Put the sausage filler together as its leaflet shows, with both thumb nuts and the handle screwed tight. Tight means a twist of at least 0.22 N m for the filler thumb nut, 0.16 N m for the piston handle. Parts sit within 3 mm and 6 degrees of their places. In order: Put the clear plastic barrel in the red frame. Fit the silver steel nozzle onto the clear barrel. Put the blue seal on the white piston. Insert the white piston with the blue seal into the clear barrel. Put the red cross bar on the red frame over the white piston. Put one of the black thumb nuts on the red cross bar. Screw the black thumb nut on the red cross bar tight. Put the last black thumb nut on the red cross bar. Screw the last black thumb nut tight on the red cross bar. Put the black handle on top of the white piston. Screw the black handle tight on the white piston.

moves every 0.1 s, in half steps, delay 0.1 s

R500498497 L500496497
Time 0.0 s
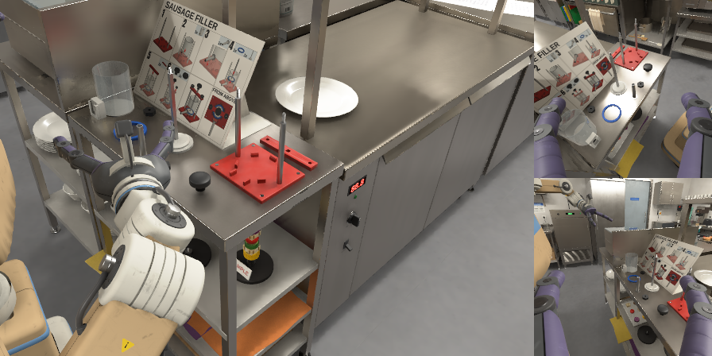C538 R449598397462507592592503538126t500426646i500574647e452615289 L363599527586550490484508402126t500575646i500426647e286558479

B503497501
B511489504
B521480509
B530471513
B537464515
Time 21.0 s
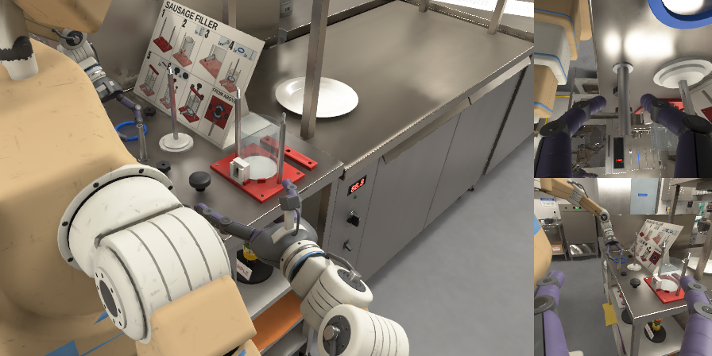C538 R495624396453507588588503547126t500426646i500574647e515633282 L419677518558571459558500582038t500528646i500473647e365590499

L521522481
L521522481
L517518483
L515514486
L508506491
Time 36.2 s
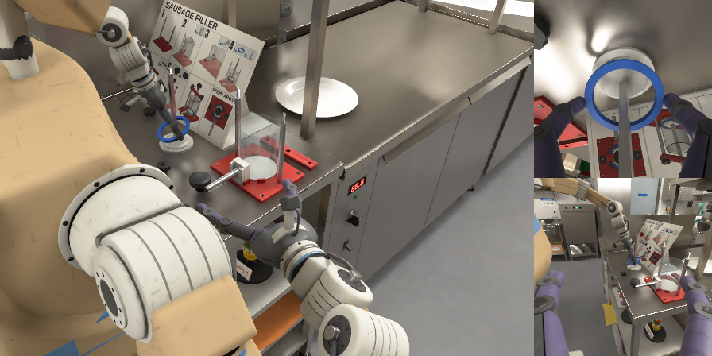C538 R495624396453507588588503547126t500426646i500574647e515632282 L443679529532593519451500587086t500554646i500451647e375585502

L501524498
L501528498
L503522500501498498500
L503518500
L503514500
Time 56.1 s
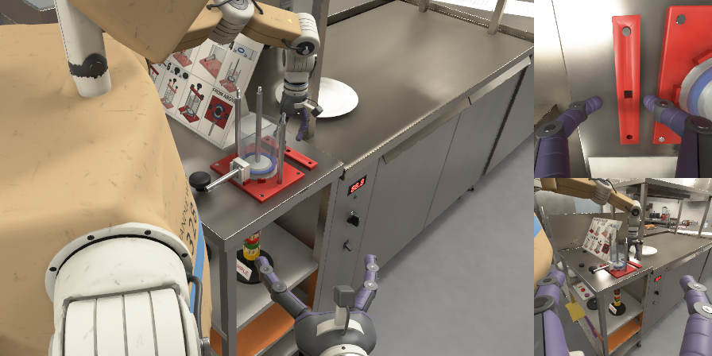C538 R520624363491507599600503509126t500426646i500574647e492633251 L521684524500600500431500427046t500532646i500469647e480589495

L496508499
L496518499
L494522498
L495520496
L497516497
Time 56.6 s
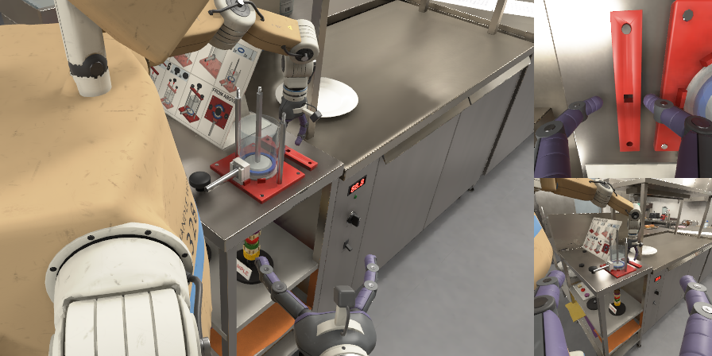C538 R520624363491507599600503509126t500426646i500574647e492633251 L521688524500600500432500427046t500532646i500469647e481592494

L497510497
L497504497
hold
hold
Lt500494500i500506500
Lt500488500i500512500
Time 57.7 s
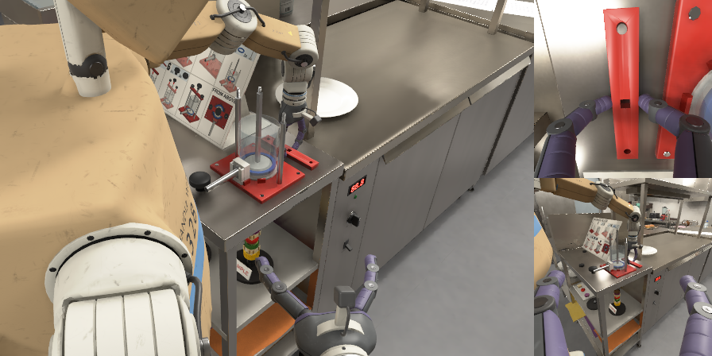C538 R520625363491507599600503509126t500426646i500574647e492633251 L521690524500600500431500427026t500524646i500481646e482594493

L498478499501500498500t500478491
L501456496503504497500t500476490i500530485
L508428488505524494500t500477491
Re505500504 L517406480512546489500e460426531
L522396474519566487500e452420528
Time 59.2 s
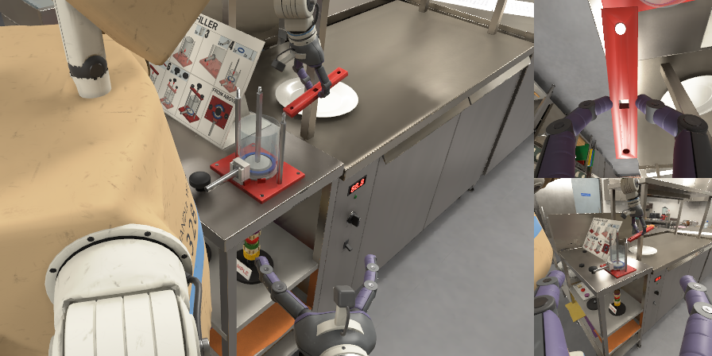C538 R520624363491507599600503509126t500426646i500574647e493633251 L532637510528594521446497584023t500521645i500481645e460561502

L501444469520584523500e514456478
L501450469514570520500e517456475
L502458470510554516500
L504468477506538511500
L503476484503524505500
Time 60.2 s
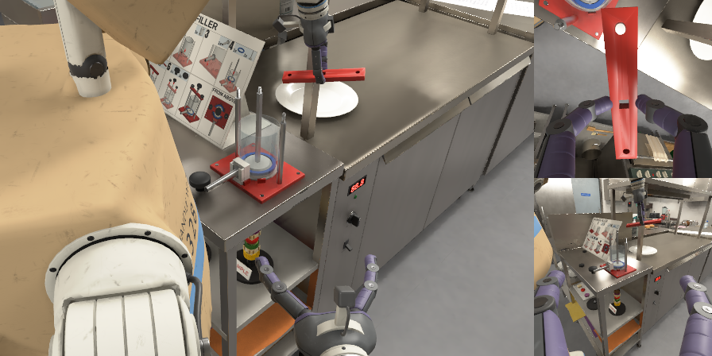C538 R520624363491507599600503509126t500426646i500574647e492633251 L533623500523596516517480596023t500521645i500481645e464549495

hold
L497498500
hold
hold
hold
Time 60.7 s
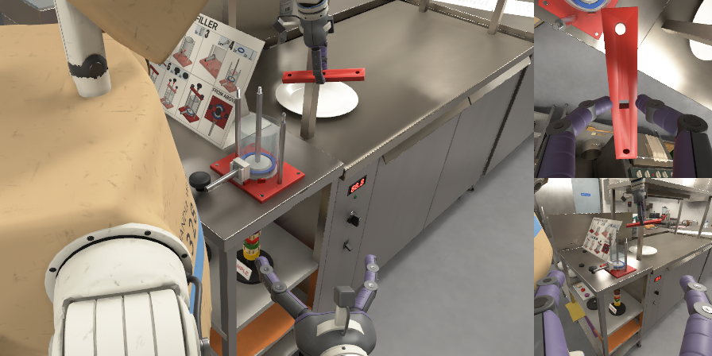C538 R520624363491507599600503509126t500426646i500574647e492633251 L533623501523596516517480596023t500521645i500481645e464549495

B497503503
B490510514
B481518526
L488496505500500497500 B475523534
B475523533
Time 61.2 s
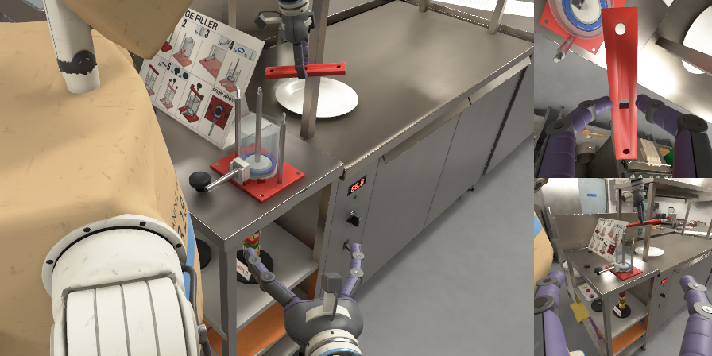C538 R513625370486507599599503514126t500426646i500574647e492633255 L520623508522596518512479597023t500521645i500481645e453549499

B482518524
B492510513
B499513515
B502525527
B503536537
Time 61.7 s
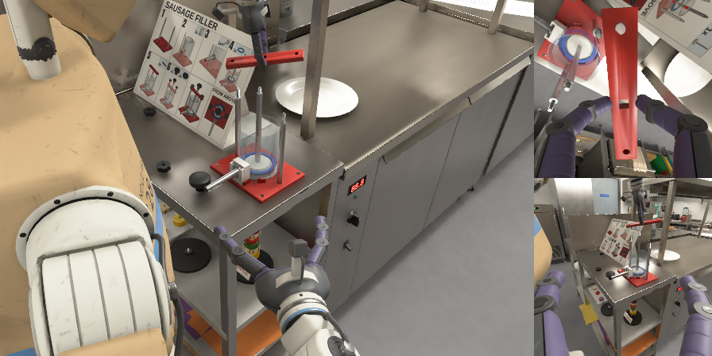C538 R505625381478507597597504522126t500426646i500574647e491633266 L500622519521596520504479598023t500521645i500481645e433549505

B502536536
B502528528
hold
hold
hold
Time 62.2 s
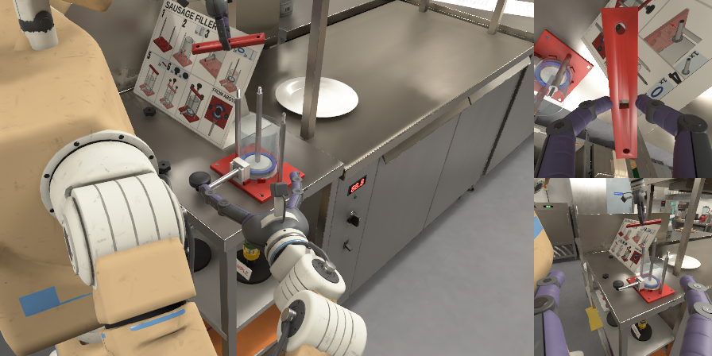C538 R498624403469508595595503531126t500426646i500574647e497633285 L479623540520596521494480598023t500521645i500481645e414549518

hold
hold
hold
hold
hold
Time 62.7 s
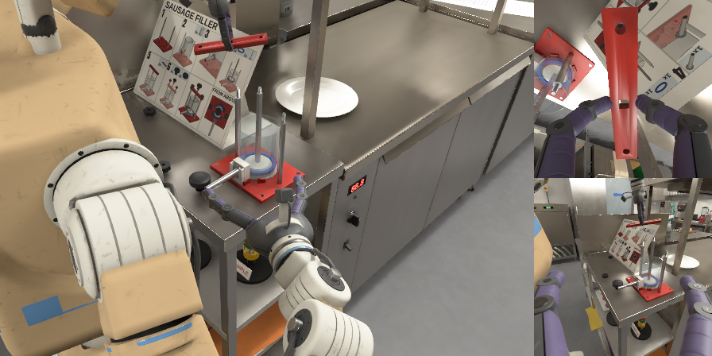C538 R498624402469507595595503531126t500426646i500574647e498633286 L480623539520596521495480598023t500521645i500481645e414550518

hold
hold
L507496480500510503500
L518498455502524507500
L533498428501544514500
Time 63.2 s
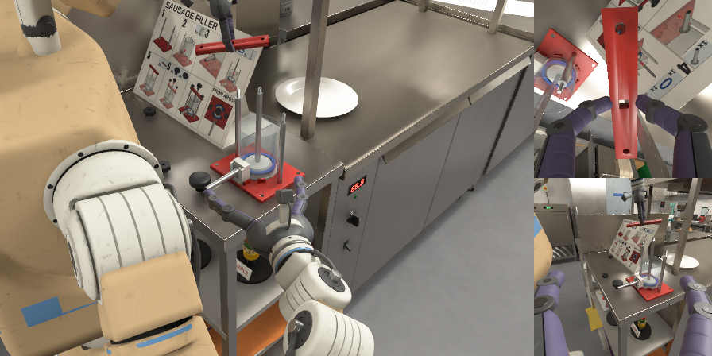C538 R499624401469507595595503531126t500426646i500574647e498633286 L482623536519596520500479598023t500521645i500481645e415549517

L546498407497562521500
L553496398492570525500
L555500397488570526500t500477490i500530486
L549506410486558522500e589492439
L539512428487544518500
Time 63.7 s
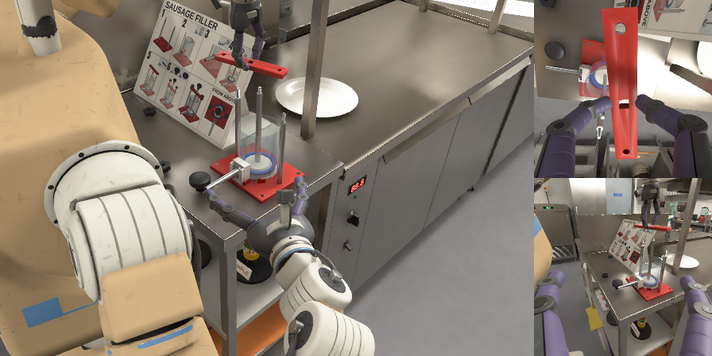C538 R499625401469507595595503531126t500426646i500574647e498633286 L495624511507600507556491582023t500521645i500481645e434545508

L522512453491528511500
L512510471493516505500
L502506489
hold
hold
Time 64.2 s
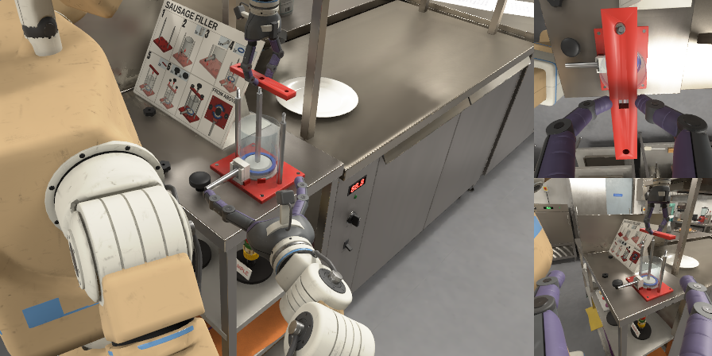C538 R499624401469507595595503531126t500426646i500574647e497633286 L500627501500600500571500570023t500521645i500481646e445546499

L497496500
L497498500
L493504502
L490512502499500502500
L493518502
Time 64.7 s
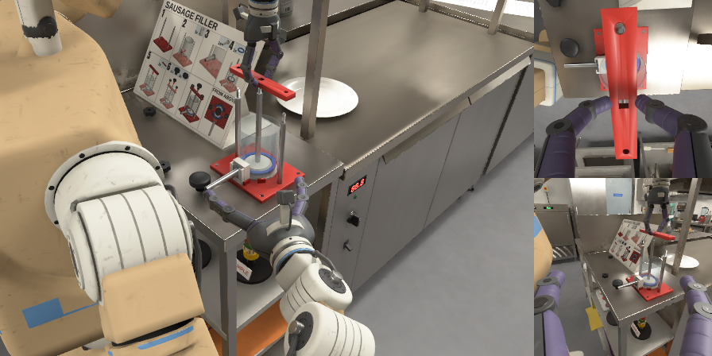C538 R499625401469507595595503531126t500426646i500574647e498633286 L500628502500600500571500571023t500521645i500481646e445546500

L496520502
L497522500
L497520500
L496520499
L497520500
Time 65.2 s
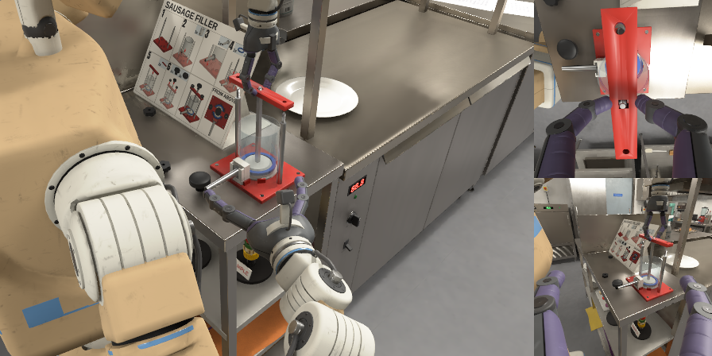C538 R499624401469507595595503531126t500426646i500574647e498633286 L499634502499600499571501571023t500521645i500481646e446550502

L498520499
L498520499
L497520500
L497520500
L496522499
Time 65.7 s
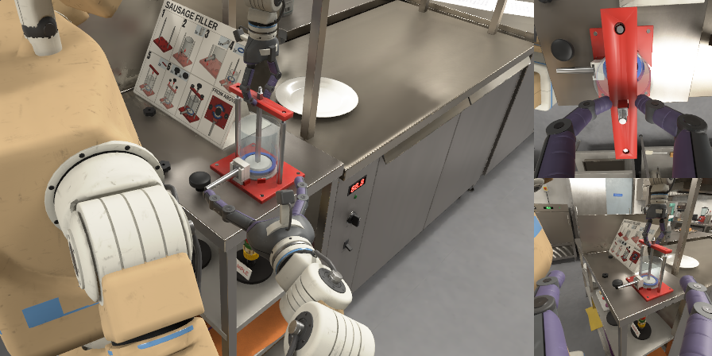C538 R499624401469507595595503531126t500426646i500574647e498633286 L499641502499600499571501571023t500521645i500481646e447553503

L497518500
L497508500
hold
hold
L497500500498500499500t500488496i500516494
L497500500497500497500t500499500i500501500
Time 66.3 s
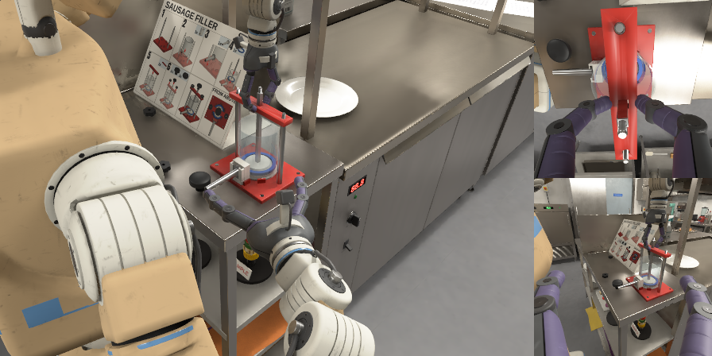C538 R499624401469507595595503531126t500426646i500574647e498633286 L499644502499600499571501570023t500521645i500481646e448556504

L497498500498500499500t500502500i500498500
L496496499502500501500t500504500i500496500
L496478499t500509500i500491500
L489460504503494500500t500510500i500490500
L462454523509470492500t500506501i500493501
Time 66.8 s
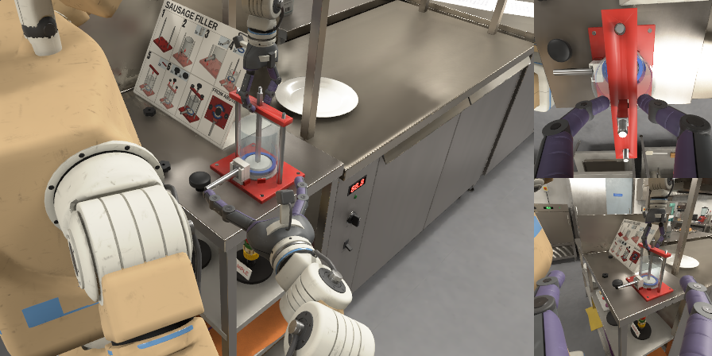C538 R499625401469507595595503531126t500426646i500574647e498633286 L499643502499600499571501570033t500526645i500476646e447555504

L432464542515444486500e418476546
L411482558517424477500e397490559
L403500567518410473500t500499500
L404514568512402471500
L407526565505402470500
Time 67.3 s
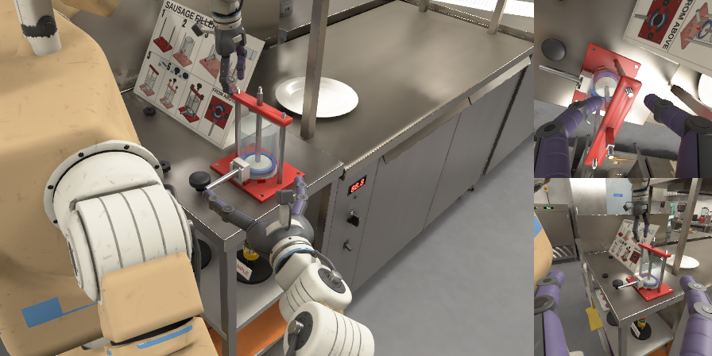C538 R499624401469507595595503531126t500426646i500574647e497633286 L482636514512598515523483596046t500532646i500469647e425552516

L410536565498404469500
L411542566492402469500e398556526
L410550568487400473500e402558516
L413552567481402476500
L413556570477402480500
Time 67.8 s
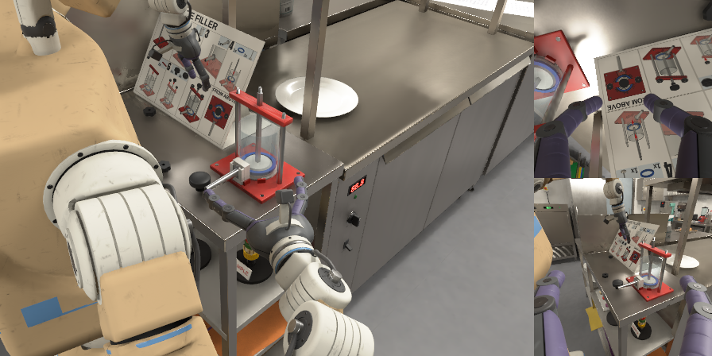C538 R499624401469507595595503531126t500426646i500574647e498633286 L457648534519595526428495570046t500531646i500469647e391570525

L415562572475404483500
L420564571474408491500
L420568571471408496500
L424566569473416501500e510522506
L427568566475424505500e532520512
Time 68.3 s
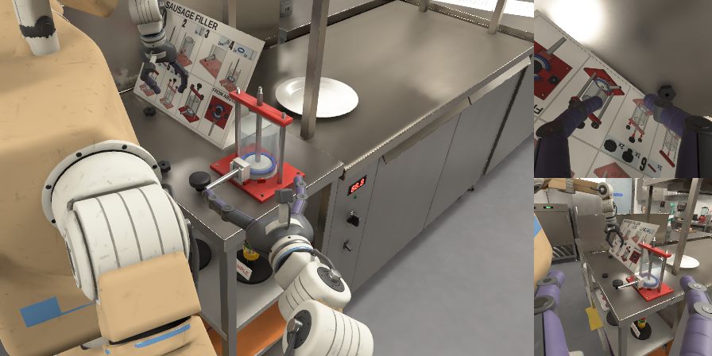C538 R499624401469507595595503531126t500426646i500574647e498633286 L436664552511598516401511496046t500531646i500469647e382579524

L438562557481440507500e548518515
L452552546486456507500e555520510
L467538532492470506500
L480524520497482503500
L491510508
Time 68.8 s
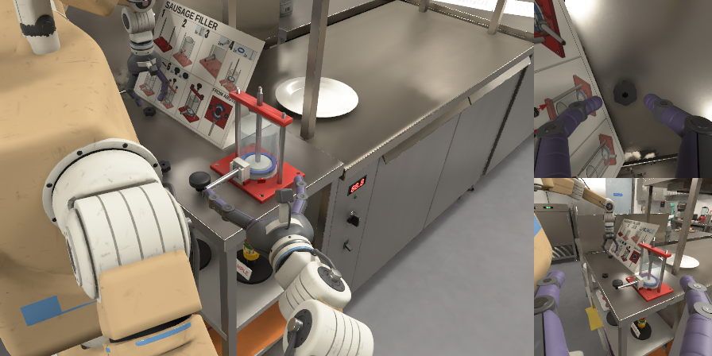C538 R499624402469507595595503531126t500426646i500574647e498633286 L420681567500600500417500444046t500531646i500469647e394585527

hold
hold
L501496496500500500500
hold
L500496497
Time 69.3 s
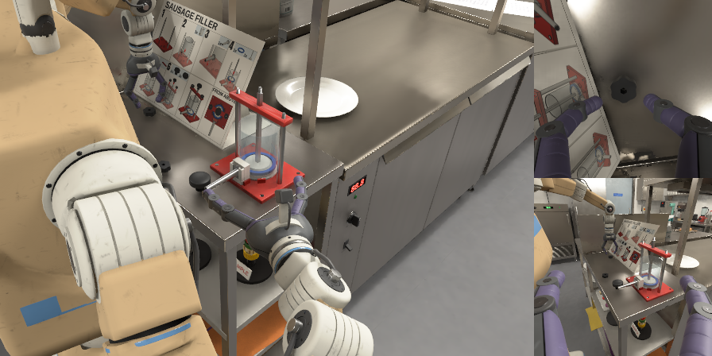C538 R499624401469507595595503531126t500426646i500574647e498633286 L420682568500600500418500443046t500531646i500469647e394586527

L500498497
L500508494
L501520493
L501524493499500502500
L500522494
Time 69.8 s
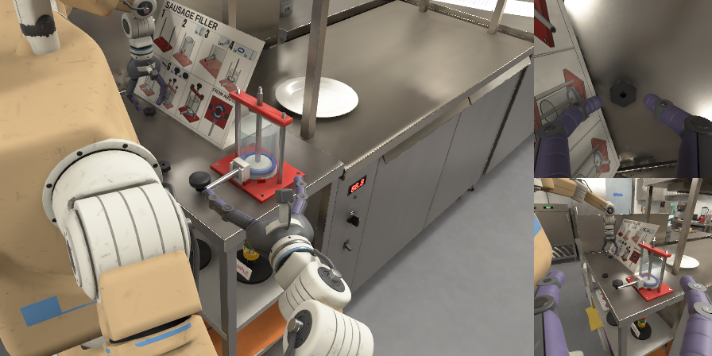C538 R499624401469507595595503531126t500426646i500574647e498633286 L420686567500600500418500443046t500531646i500469647e396588527

L500516494
L500510497
L500504497
hold
hold
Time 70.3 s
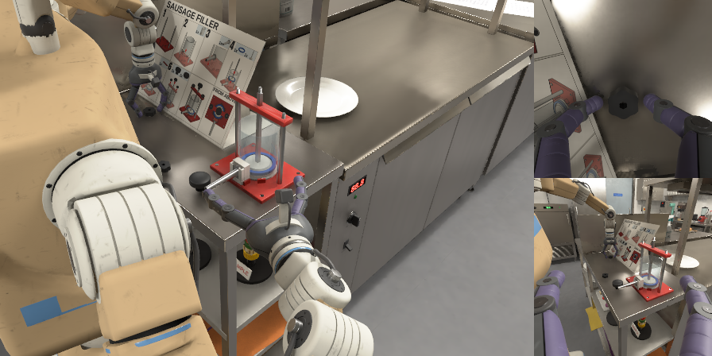C538 R499624401469507595595503531126t500426646i500574647e498633286 L420690567500600500418499443045t500531646i500470647e397589527

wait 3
L498496499
hold
hold
Li500498499
hold
Lt500494500i500506500
Lt500488500i500511501
Lt500488500
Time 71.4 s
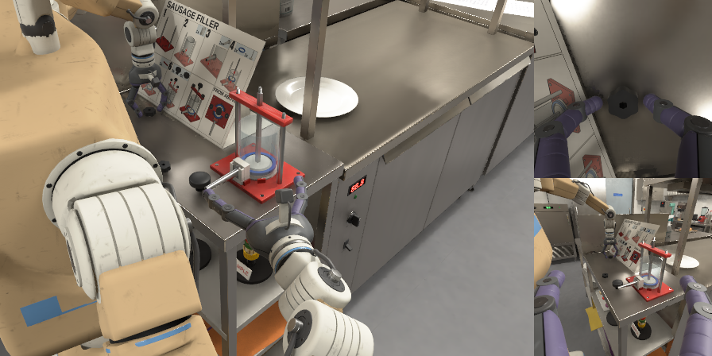C538 R499624402469507595595503531126t500426646i500574647e498633286 L420690567500600500418499443044t500530646i500470646e397589527

L498496496t500495500i500508500
Lt500496498i500507497
Lt500491496i500514494
Lt500486494i500519492
Lt500487495
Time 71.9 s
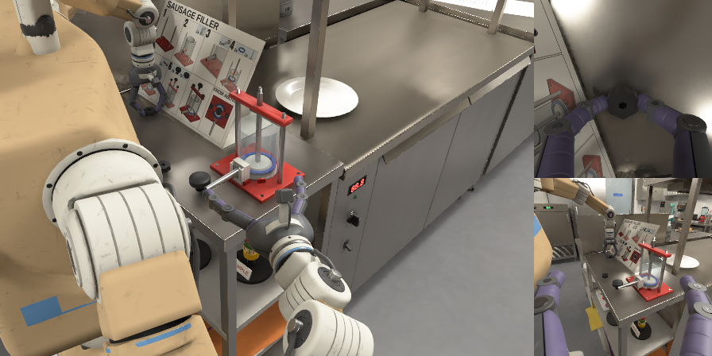C538 R499624401469507595595503531126t500426646i500574647e498633286 L420690567499600500418499443027t500522646i500478646e397589527

L500492497t500487496
L500476494
L502454489501500498500
L510434464504498498500
L518420439505496497500
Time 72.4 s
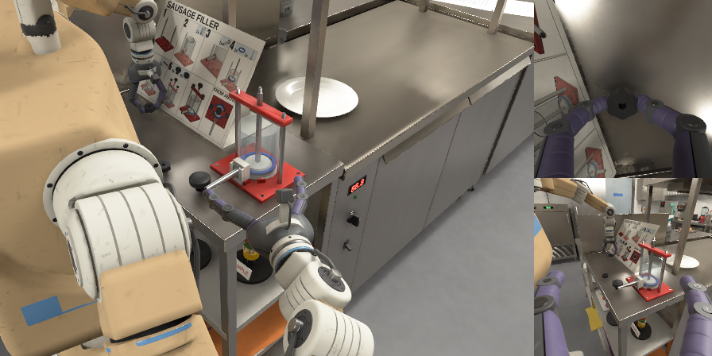C538 R499624402469507595595503531126t500426646i500574647e498633286 L420685566500600500418500443026t500521646i500478646e394587527

L525412422507496495500
L529412417507494495500
L528432434505494497500
L525452450503496497500
L524464460503496497500
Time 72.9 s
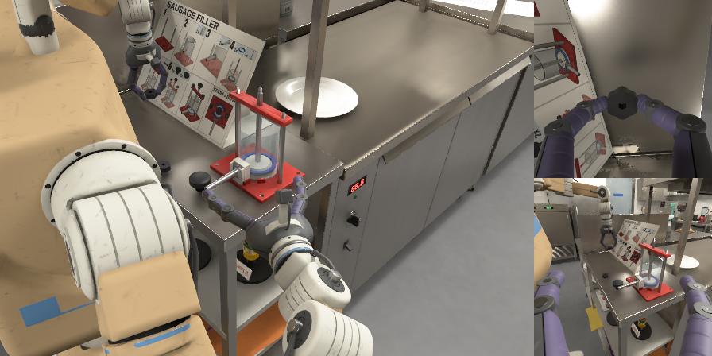C538 R499624401469507595595503531126t500426646i500574647e498633286 L427664548504600508421508440026t500521646i500478646e378582523

Re500502500 L523464461e504482501
L530458452503496497500e514468502
L550444435504494495500e530448505
L570438425505492494500
L581438427504490495500
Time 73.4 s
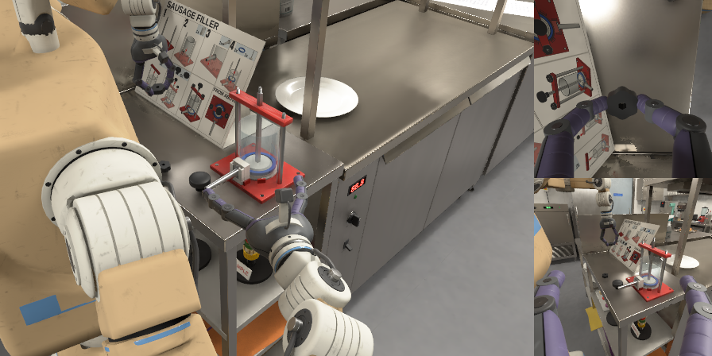C538 R498625402469507595595503531126t500426646i500574647e498633286 L438652535507599513424513437026t500521646i500478646e384572524

L593444432500488497500e599418498
L602450440497488497500e614420487
L611452448496488499500
L614456456492488501500
L612460465487488502500
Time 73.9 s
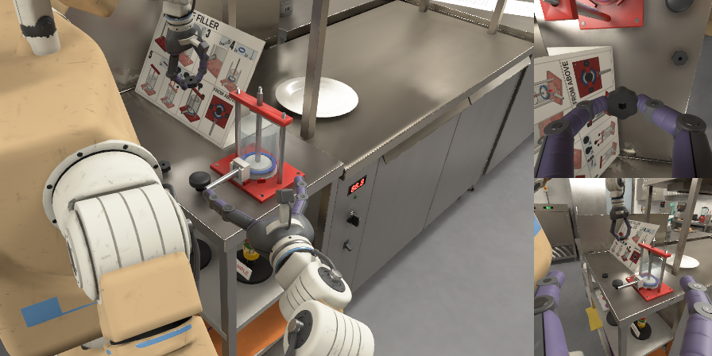C538 R499624401469507595595503531126t500426646i500574647e498633286 L461640521507599514431515429026t500521646i500478646e407556522

L600466476483490504500
L578478486485490505500
L552492492488492505500
L530502496490494502500
L510504498
